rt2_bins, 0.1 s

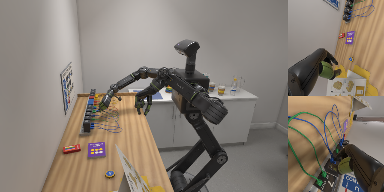R 665 -239 79, 76 6 -65, -15 98 -9, 1, tips 17 36 124, 16 59 125, 7 45 63, -10 43 56, -22 41 51. L 376 362 335, 13 43 -90, -88 46 9, 8, tips 16 -30 125, 15 -62 126, 6 -43 74, -10 -40 66, -21 -39 59. Base. Camera 480 1313 781, -11 -93 -35, -99 10 3

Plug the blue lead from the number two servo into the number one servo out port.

0 128 128 127 128 128 128 254 128 128 128 128 128 128 128 128 128 128 128 128 128 128 128 128 128 128 128 128 128 234 128 128 128 128 128 128 128 128 128 128 128 128 128 128 128 128 128 128
